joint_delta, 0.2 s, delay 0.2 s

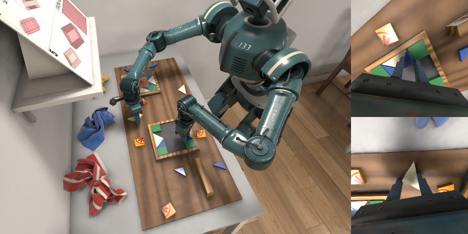R joints 75 18 -86 67 -103 84 47, 552 -92 29, 0 0 -100, 4 -100 0, 40. L joints 74 39 -88 114 75 -88 22, 389 124 50, 0 0 -100, 80 60 0, 27. Torso joints 331. Base. Camera 652 602 842, -26 -58 -77, -91 42 -1

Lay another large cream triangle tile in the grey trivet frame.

R500500500501500500500490 L498501498501497501500490 B500500500
